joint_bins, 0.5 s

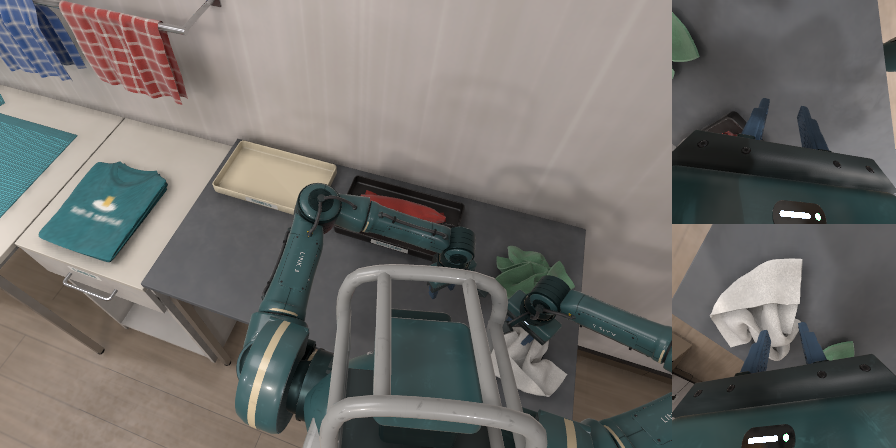R joints 104 53 -121 121 -93 69 -83, 377 -220 97, 0 0 -100, 51 86 0, 40. L joints 98 9 -106 93 97 -75 -52, 415 -27 126, 0 0 -100, -71 70 0, 40. Torso joints 450. Base. Camera -105 34 1122, 52 21 -83, 33 -94 -3

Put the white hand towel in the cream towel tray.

128 128 128 127 128 128 127 92 128 128 128 127 128 128 127 94 128 112 66 128
